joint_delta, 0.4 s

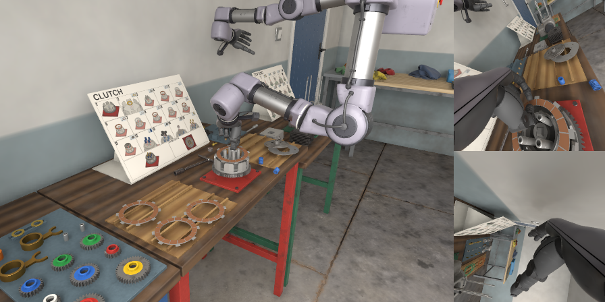R joints 71 -4 17 104 97 -152, 643 -365 338, -59 -67 -45, 68 -71 16, 96, tips 15 -12 123, 26 105 124, 5 106 125, -16 106 122, -40 102 103. L joints -8 9 113 44 -83 -56, 376 198 85, 1 -7 -100, -47 88 -7, 0, tips 15 -35 109, 22 -56 110, 5 -45 63, -12 -43 56, -28 -40 51. Torso joints 599. Base. Camera -110 1019 492, 49 -77 -40, -84 -54 2

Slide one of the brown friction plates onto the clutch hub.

R500500501500500500500t500500500i500500500 L500497482499512486499t503489495i499509495m500500500r500500500l500500500
